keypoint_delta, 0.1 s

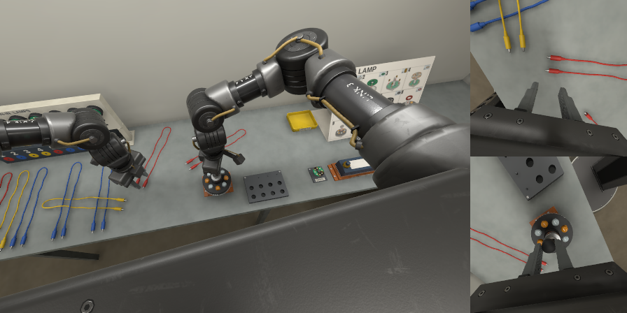R -65 627 309, 0 100 0, -16 0 -99, 26. L -342 663 285, 0 100 0, 32 0 95, 41. Base. Head -15 60. Camera 1543, 0 87 50, 100 0 0

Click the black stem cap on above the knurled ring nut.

R496500493496500475504500526 L500500500499500500500500500 B500500500
